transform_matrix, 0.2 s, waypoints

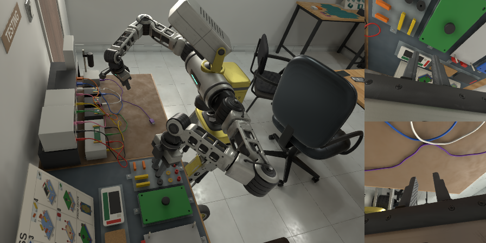R 366 -271 106, -32 -17 -93, 46 -89 0, 31. L 345 325 180, 25 6 -97, -25 97 0, 26. Base. Camera 523 797 902, -32 -65 -69, -94 30 15
right matrix: 0.828 0.461 -0.319 0.366 0.429 -0.887 -0.167 -0.271 -0.360 0.001 -0.933 0.106; gripper: 0.031
left matrix: -0.934 -0.254 0.250 0.345 -0.246 0.967 0.063 0.325 -0.258 -0.002 -0.966 0.180; gripper: 0.026
base: 0.000 0.000 0.000

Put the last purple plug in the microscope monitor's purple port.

right matrix: 0.913 0.199 -0.357 0.352 0.186 -0.980 -0.071 -0.244 -0.364 -0.002 -0.931 0.099
base: 0.000 0.000 0.001
